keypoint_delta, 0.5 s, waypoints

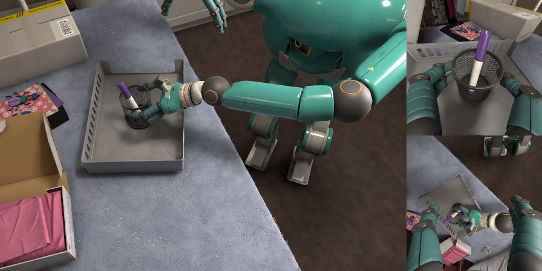R -27 636 753, 0 100 0, 92 0 -38, 126, tips 0 -75 146, 12 74 147, -12 74 147. L -179 830 648, -88 43 19, 20 -2 98, 73, tips 0 49 145, 12 -41 146, -12 -40 146. Camera 910, 0 84 55, 100 0 0

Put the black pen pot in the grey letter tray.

L500500500503499513497500486t500509500i500490500m500489500
